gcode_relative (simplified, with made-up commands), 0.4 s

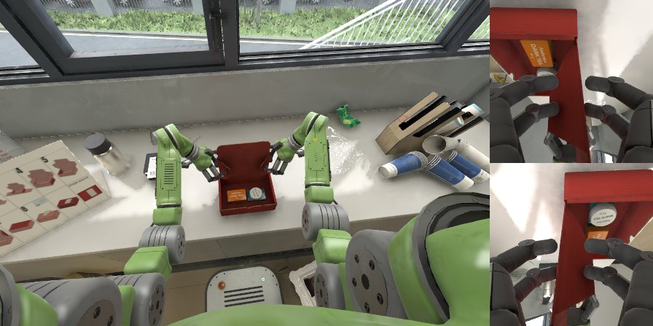R 520 -153 150, 0 55 -83, -100 1 0, 28, tips 18 -22 131, 18 22 130, -18 22 131, -18 -22 130. L 522 33 150, -1 -56 -83, 100 -1 0, 28, tips 18 22 130, 18 -22 131, -18 -22 131, -18 22 131. Base. Head -7 56. Camera 103 -9 812, 55 -7 -83, -13 -99 0

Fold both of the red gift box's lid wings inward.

T1 G91 G1 X2.9 Y8.4 Z-0.6 A0.0 B0.0 C0.0 S17.8
T1 M100 (thumb) 0.0 4.9 0.0
T1 M100 (index) 0.0 -4.7 0.2
T2 G91 G1 X1.3 Y-8.9 Z-0.6 A0.0 B0.0 C0.0 S16.7
T2 M100 (thumb) 0.0 -6.0 0.0
T2 M100 (index) 0.0 5.1 0.1
T2 M100 (ring) 0.0 -5.0 0.1
